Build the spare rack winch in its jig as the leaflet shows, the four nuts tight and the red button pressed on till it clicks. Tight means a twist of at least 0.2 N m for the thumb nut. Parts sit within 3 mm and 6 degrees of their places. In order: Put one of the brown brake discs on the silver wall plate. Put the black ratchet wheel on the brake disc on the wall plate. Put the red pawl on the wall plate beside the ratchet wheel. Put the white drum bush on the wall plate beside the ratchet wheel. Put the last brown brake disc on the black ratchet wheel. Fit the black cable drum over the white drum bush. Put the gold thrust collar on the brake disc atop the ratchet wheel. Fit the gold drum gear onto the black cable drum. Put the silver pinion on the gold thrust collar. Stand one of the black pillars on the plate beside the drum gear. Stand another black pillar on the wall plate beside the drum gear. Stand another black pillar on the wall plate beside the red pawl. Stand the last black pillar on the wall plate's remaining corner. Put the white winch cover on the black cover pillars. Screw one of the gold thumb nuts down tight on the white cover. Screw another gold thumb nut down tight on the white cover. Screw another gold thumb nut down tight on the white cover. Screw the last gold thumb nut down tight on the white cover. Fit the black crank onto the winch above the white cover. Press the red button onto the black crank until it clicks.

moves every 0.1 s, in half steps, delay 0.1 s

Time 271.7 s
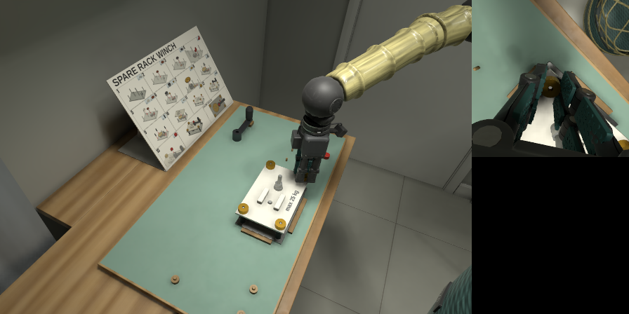C545 R550655394500600499502499400020e652574452

R498500499500532500500e500498500
R498500499500572500500
R498500499500594500500e500482494
R498500499500602500500
R498500499500602500500e499478491
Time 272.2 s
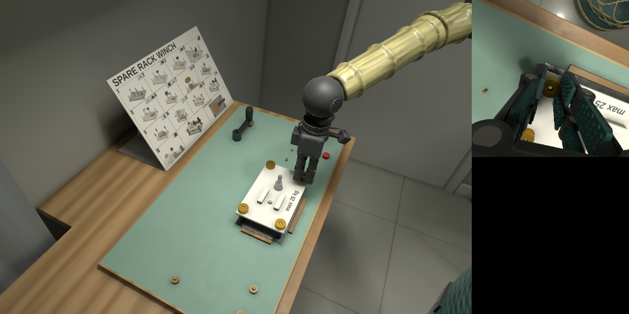C545 R550655394500600499458499409020e652572451

R498500499501602498500
R498500499500600500500e498478490
R498500499502600501500
R498500499501602498500e496474490
R498500499501600498500
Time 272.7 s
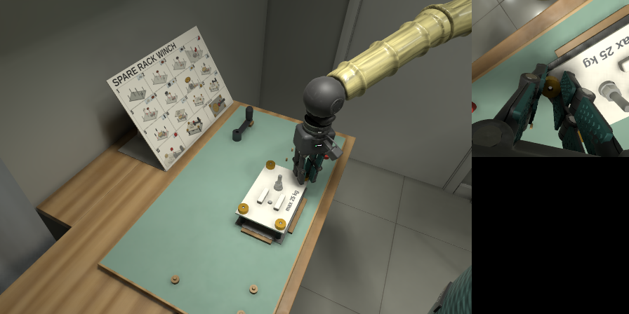C545 R550655394499600499403499474020e652565448

R498500499502600501500e497472488
R498500499502600501500
R498500499500602500500e495470485
R498500499500600500500
R498500499500602500500e493468482
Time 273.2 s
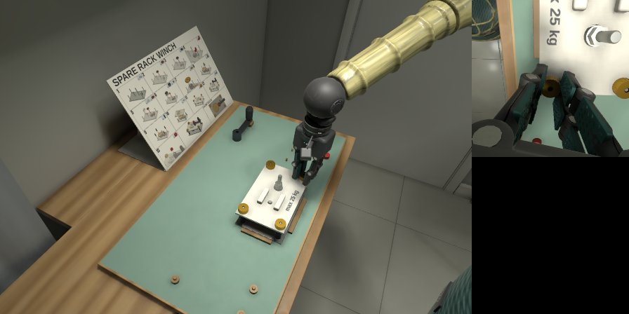C545 R550655394499600500431499572020e651557445

R498500499500604500500e493470482
R498500499500604500500e492466479
R498500499501604498500e488462477
R498500499500604500500
R498498499500606500500e488458471
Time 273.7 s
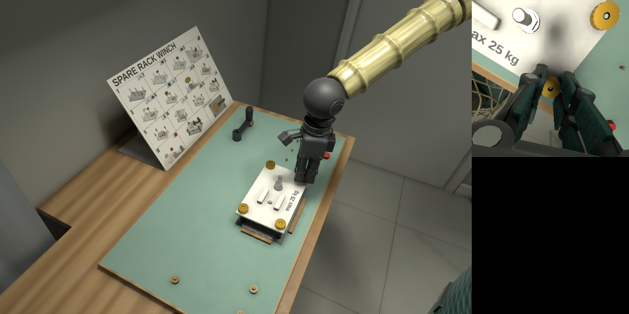C545 R550655394500600501523499597020e649548439

R500498500501606498500e486460470
R501498498500604500500
R501498498502606501500e483452463
R499498497501606498500
R499498497500608500500e478450454
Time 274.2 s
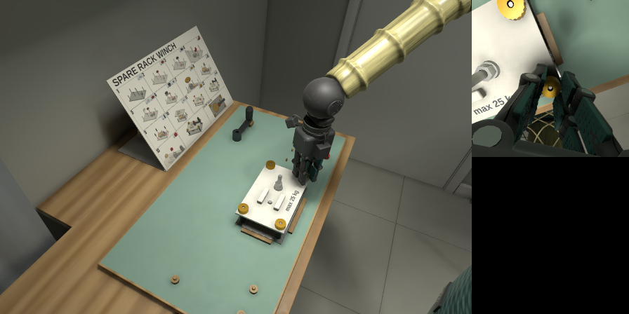C545 R550655394500600501595500531020e646536430

R499498497500612500500
R501498498500606500500e476448444
R501498498501566498500
R501498498501522498500
hold
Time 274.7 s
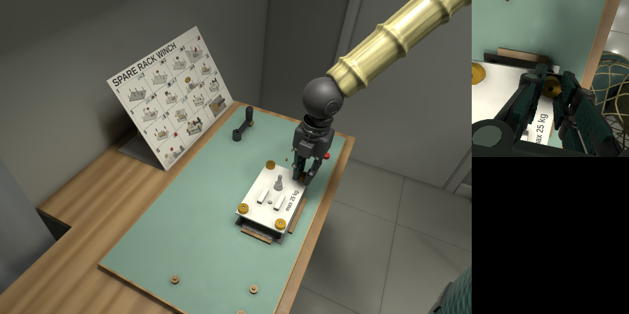C545 R550655394501600500583499444020e640523418

R501498498500500500500
R501498498500500500510
hold
hold
hold
